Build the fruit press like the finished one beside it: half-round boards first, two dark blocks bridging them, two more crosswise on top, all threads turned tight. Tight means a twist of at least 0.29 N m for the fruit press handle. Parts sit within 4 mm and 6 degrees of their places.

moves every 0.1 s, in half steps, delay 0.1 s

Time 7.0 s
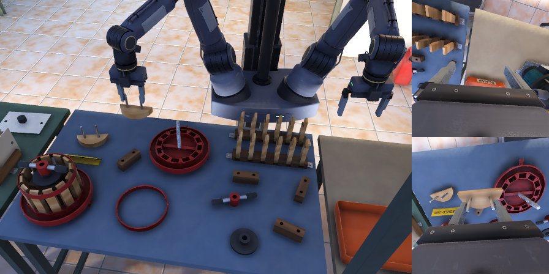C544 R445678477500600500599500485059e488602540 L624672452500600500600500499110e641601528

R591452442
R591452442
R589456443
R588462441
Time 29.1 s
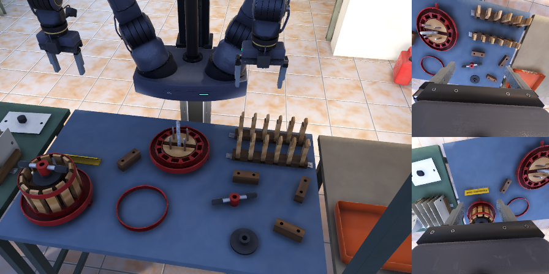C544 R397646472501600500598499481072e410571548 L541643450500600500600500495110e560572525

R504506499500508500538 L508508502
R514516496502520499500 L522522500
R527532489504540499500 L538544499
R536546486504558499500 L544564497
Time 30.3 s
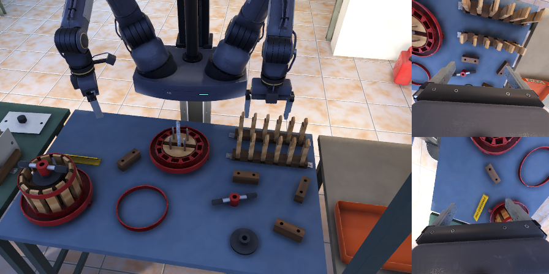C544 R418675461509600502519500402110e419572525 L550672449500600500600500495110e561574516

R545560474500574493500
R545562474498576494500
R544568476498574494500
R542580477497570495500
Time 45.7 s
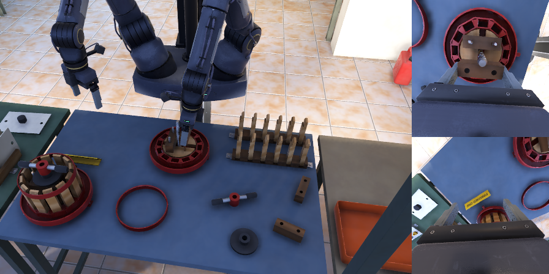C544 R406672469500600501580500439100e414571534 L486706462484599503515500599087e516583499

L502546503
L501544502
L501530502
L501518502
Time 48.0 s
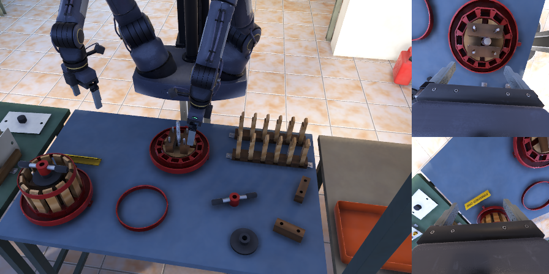C544 R406672469500600501580500439100e414571534 L497696457485599502519501598110e526578503

L609502454498510494500
L610506456498510494500
L605506456498510494500
L607506455498510494500
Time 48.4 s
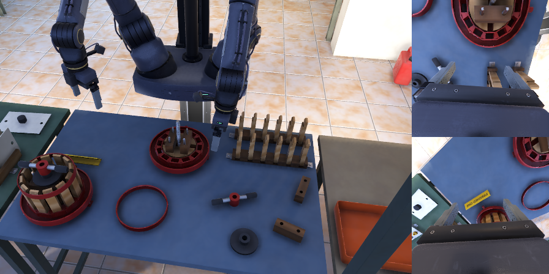C544 R406672469500600501580500439100e414571534 L519696448489599503526500597110e535580498

L607506455498510494500
L605508456498508494500
L607508455498508494500
L605506456497510495500
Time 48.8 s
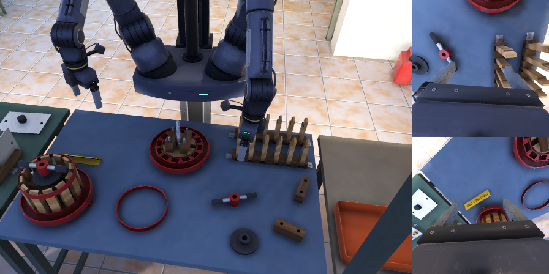C544 R406672469500600501580500439100e414571534 L541698438493600503532500595110e543585492

L607506455497510495500
L604506457497510495500
L604508455498510494500
L603510456498510494500
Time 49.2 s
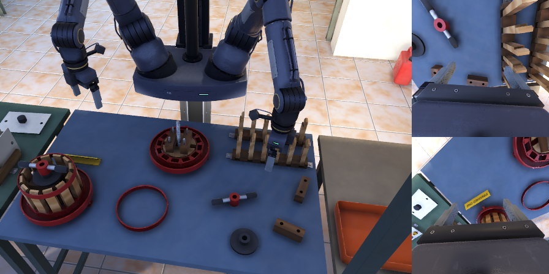C544 R406672469500600501580500439100e414571534 L562699429497600501539500592110e552592487

L598528459498508497500
L585546465498508497500
L558564476
L532570486498502497500
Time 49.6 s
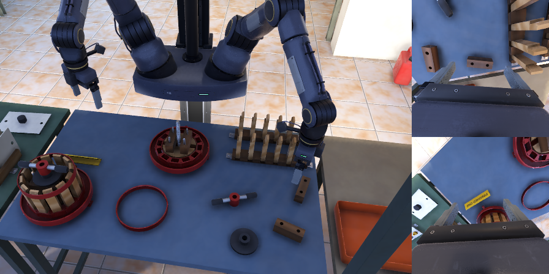C544 R406672469500600501580500439100e414571534 L581706421499600501545499589110e560603479

L512558497
L503534501
L498514501
L498504501
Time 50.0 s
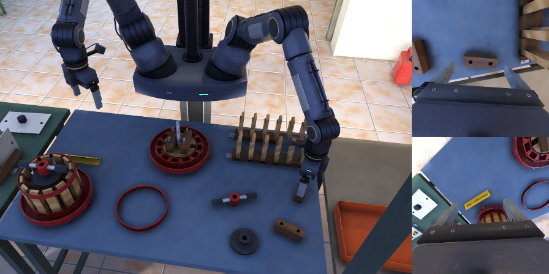C544 R406672469500600501580500439100e414571534 L584717419500600500545500589110e561608476

hold
hold
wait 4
L499510503
L502526503
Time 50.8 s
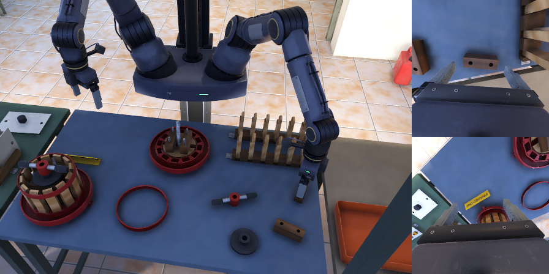C544 R406672469500600501580500439100e414571534 L584718419500600500545500589110e561609475

L502544503
L501550502498502501460
L498542501498502501460
L501530502500500500460
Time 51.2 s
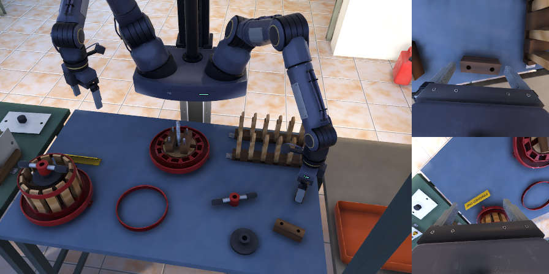C544 R406672469500600501580501439100e414571534 L584726420500600500546500589109e562615473

L501512502500500500460
L501502502500500500460
L501502502500500500490
L501502502500500500490
L499502503500500500490
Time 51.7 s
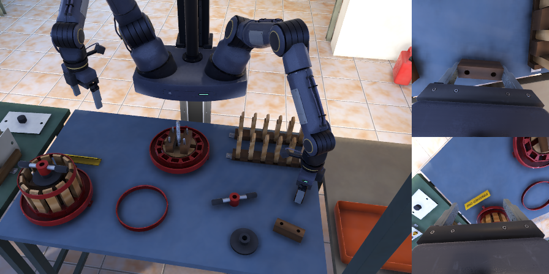C544 R406672469500600501580500439100e414571534 L584728419500600500545500589087e562616472

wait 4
L499486503
L495466503500502500500
L481438508499506498500
L462422516500514500500
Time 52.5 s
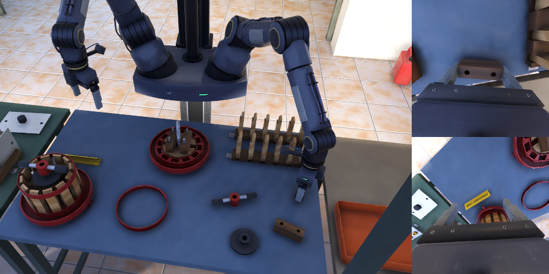C544 R406672469500600501580501439100e414571534 L583723420500600500547500588087e561611474

L433430526500522500500
L410450531500530500500
L395468537500534500500
L396472538500536500500
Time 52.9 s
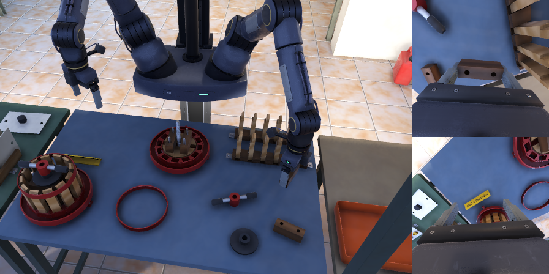C544 R406672469500600501580501439100e414571534 L566712425500600500563500578087e554598481

L394474539501536502500
L392474540501536502500
L394474539500536500500
L396474538500536500500
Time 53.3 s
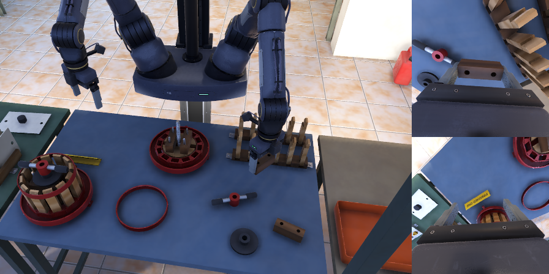C544 R406672469500600501580501439100e414571534 L545707433500600500581500559087e545590487

L395474537500536500500
L396474538502536499500
L394474539500534500500
L397476537501534502500
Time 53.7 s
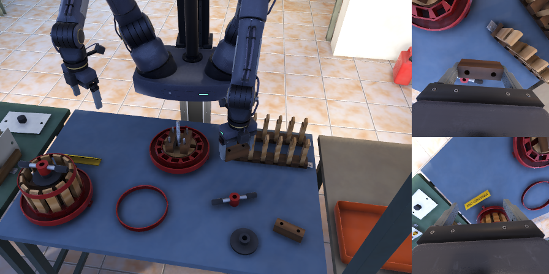C544 R406672469500600501580501439100e414571534 L523702441501600500593500537087e537585492

L393474538501536502500
L397476537500536500500
L397476540500536500500
L394474539500536500500
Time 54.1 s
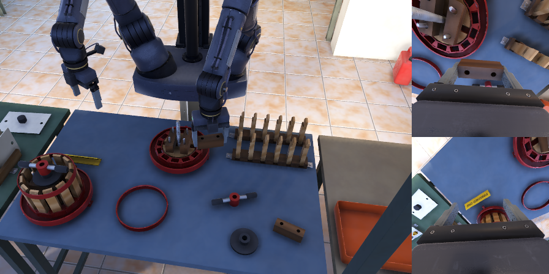C544 R406672469500600501580500439100e414571534 L501697448500600500599500512087e528582496

L399474536500534500500
L407478533501532502500
L425494528501526502500
L447510521500518500500
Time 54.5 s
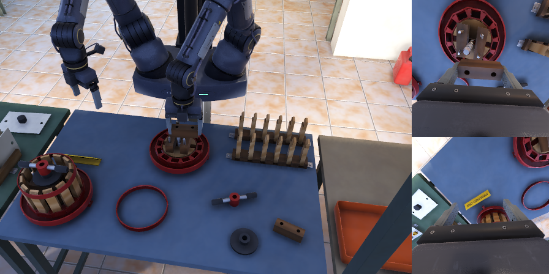C544 R406672469500600501580500439100e414571534 L482693454500600500599500490087e521582498

L470520513500510500500
L489522505
L499514503
hold
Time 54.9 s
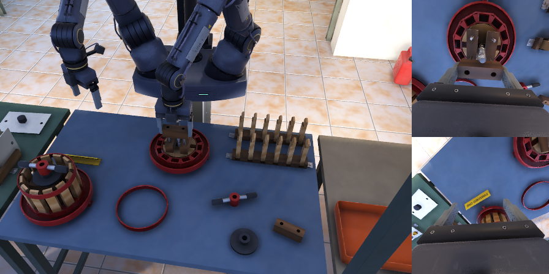C544 R406672469500600501580500439100e414571534 L478698456500600500599500485087e517585497

hold
L503498501
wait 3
L506500501
hold
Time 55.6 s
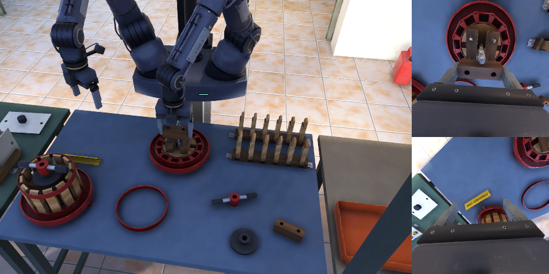C544 R406672469500600501580500439100e414571534 L478698456500600500599500485087e517585497

L503498501
hold
hold
L501506504
L500512507
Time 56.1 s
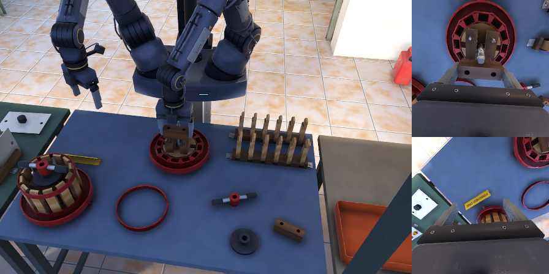C544 R406672469500600501580500439100e414571534 L478698456500600500599500485087e517585497

L502514506
L502516503
L501522502
L501528502
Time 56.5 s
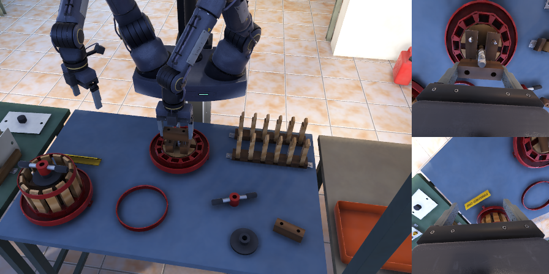C544 R406672469500600501580500439100e414571534 L478702456500600500599500485087e516586495

L501526502
L504522502
L503512501
hold
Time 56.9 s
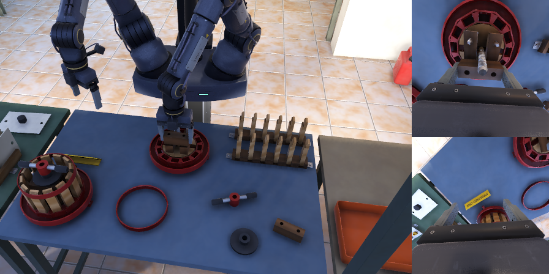C544 R406672469500600501580500439100e414571534 L478706456500600500599500485087e514589493

hold
L501500502500500500513
hold
hold
hold
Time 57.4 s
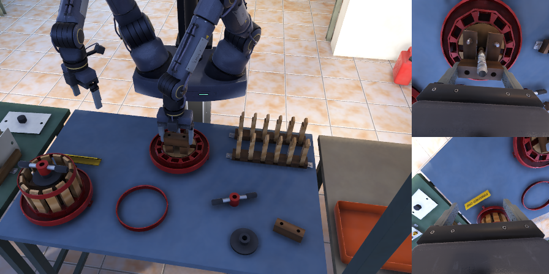C544 R406672469500600501580500439100e414571534 L478707456500600500599500485099e514589493

L502496503
L502480503
L503462501
L507442496
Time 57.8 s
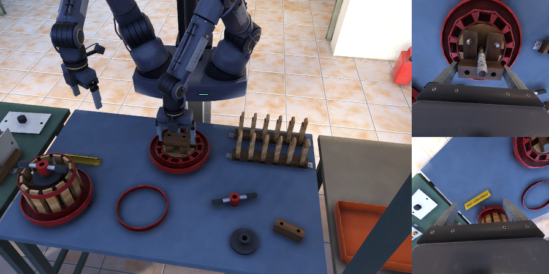C544 R406672469500600501580500439100e414571534 L478704456500600500599500485100e515587495

L515438490498502501510
L536456471497506499500
L560486450496508501500
L580510432496508501500
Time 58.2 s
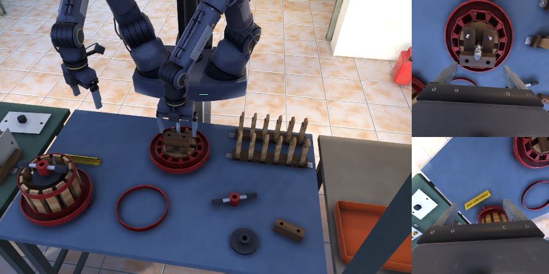C544 R406672469500600501580500439100e414571534 L483695452500600499598499483104e522584496

L587520428494508502500
L592522425494510502500
L592522425494510502500
L592522425494510502500
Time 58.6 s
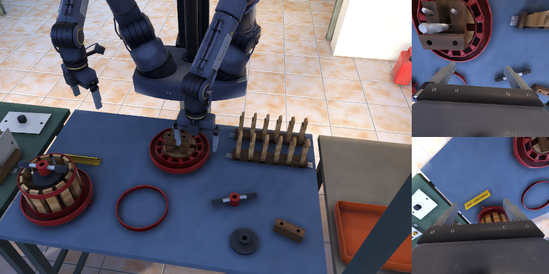C544 R406672469500600501580500439100e414571534 L500699437499600496597500476110e532588489

L590522426494510502500
L590522423494510502500
L589522424494510502500
L590520426491510501500
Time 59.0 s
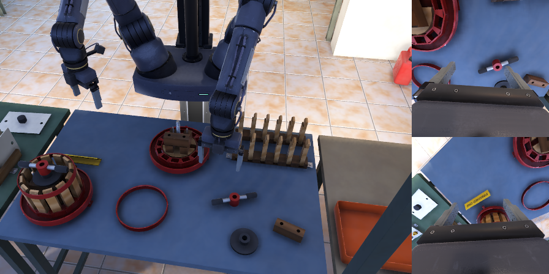C544 R406672469500600501580500439100e414571534 L519703421497600492595500470110e543595481

L590520426492510503500
L590520423494510502500
L587522425494510502500
L587522425494510502500
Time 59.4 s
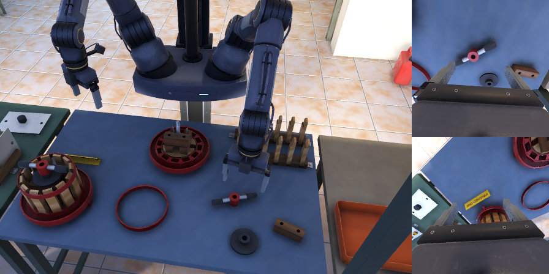C544 R406672469500600501580500439100e414571534 L537708405495599488593500463110e553606475

L588522427492510503500
L587520425492508503500
L584520427494508502500
L573516437494508502500
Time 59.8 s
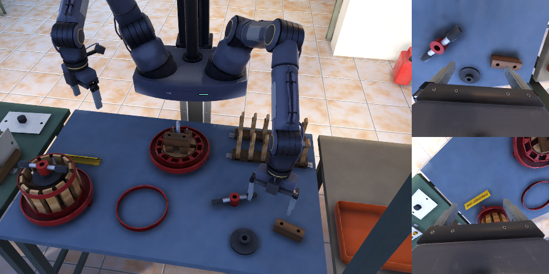C544 R406672469500600501580500439100e414571534 L555713390492599485590500457110e561623469

L557514452494506502500
L538512470496504501500
L517512486
L504506495
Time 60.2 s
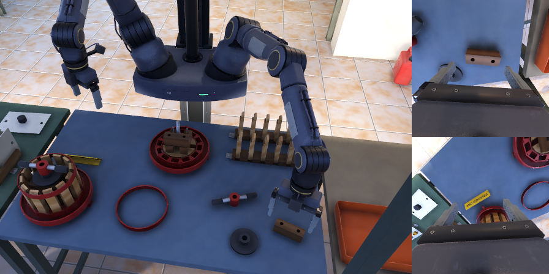C544 R406672469500600501580500439100e414571534 L566716381490598483588500453110e562636466

hold
L499498503
hold
hold
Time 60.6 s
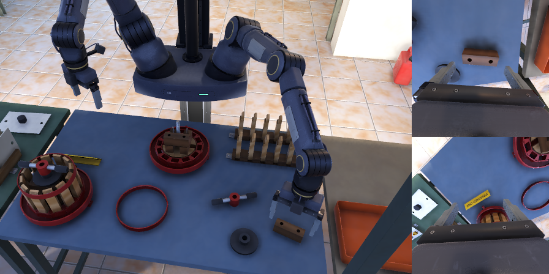C544 R406672469500600501580500439100e414571534 L566717381491598482588500453110e562636466

hold
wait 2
L498496504
hold
hold
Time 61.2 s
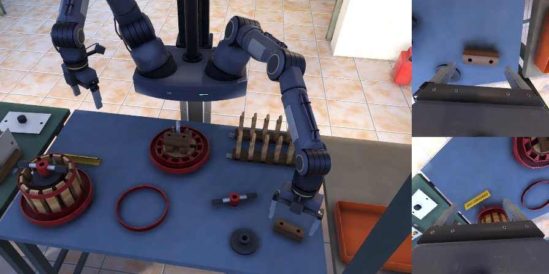C544 R406672469500600501580501439100e414571534 L566717381491598482588500453110e562636466

hold
L499512503
L499528503
L499544503
L499550503500500500460
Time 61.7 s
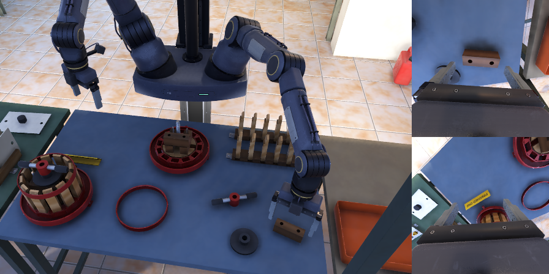C544 R406672469500600501580500439100e414571534 L565720381491598482588500453110e562639465

L499542503500500500460
L499528503500500500460
L501512502500500500460
L499504503500500500460
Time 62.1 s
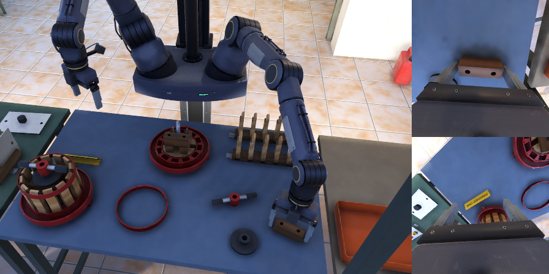C544 R406672469500600501580500439100e414571534 L566728381491598483588500453088e562644464

L499502503500500500490
L499502503500500500490
L499502503500500500490
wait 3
L499484503
L496468508
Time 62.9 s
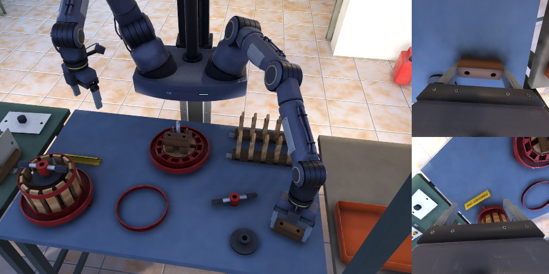C544 R406672469500600501580500439100e414571534 L566728381491598483588500453087e562644464

L480454521498498501500
L463454542500496500500
L443450562500494500500
L430452575500492500500
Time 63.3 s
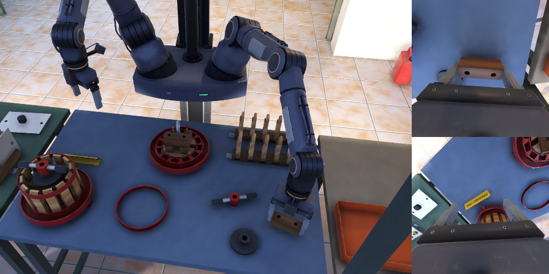C544 R406672469500600501580501439100e414571534 L561720386491598482589500454087e562626468

L421452584500490500500
L422456585503492501500
L422456585503492501500
L420454585501492502500
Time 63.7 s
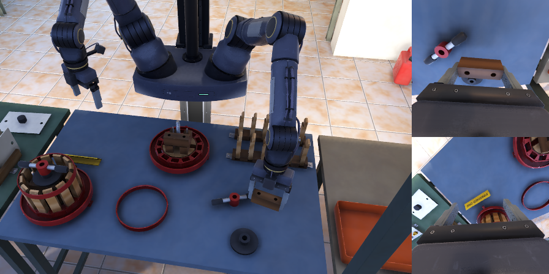C544 R406672469500600501580501439100e414571534 L545711402492598481592500460087e557605477

L420454585500490500500
L421454584502492499500
L423456583502492499500
L421454584501492502500
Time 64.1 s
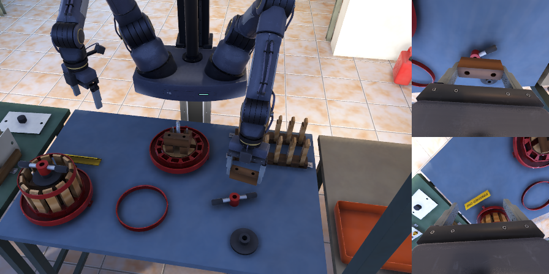C544 R406672469500600501580501439100e414571534 L529702418493598481594500466087e548590487

L422454585501490502500
L421454584500492500500
L423456583502492499500
L425456582502492499500
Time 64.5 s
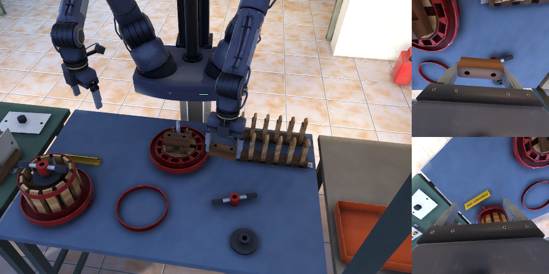C544 R406672469500600501580501439100e414571534 L513693435494598480596500472087e539580499

L423454583501490502500
L423454583501490502500
L421454584500492500500
L423456583500492500500
